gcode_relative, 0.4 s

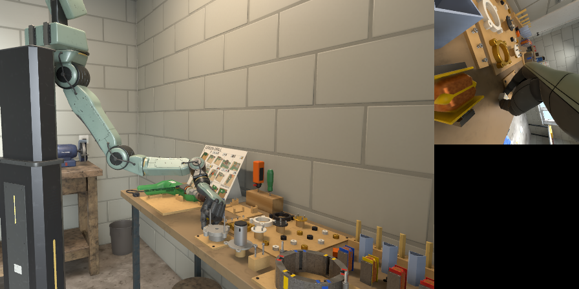R 172 -625 15, -50 4 -86, -14 -99 3, 3, tips 20 41 148, 22 72 150, 8 52 85, -13 48 76. Base. Camera -816 -1155 431, 89 44 -9, 45 -89 1

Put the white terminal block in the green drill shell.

G91 G1 X0.0 Y0.0 Z1.9 A0.0 B0.0 C0.0 S0.0
M100 (thumb) -0.8 1.2 -0.1
M100 (middle) 0.1 0.0 -3.8
M100 (ring) 0.0 0.6 -2.9
